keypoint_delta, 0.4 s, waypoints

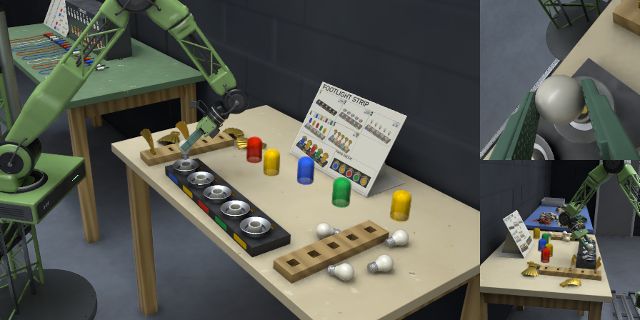R -188 839 1796, -71 69 -13, 3 21 98, 42. Base. Camera 959, 0 44 90, 100 0 0

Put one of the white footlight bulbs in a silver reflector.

R500512499500501505500500497 B500500500
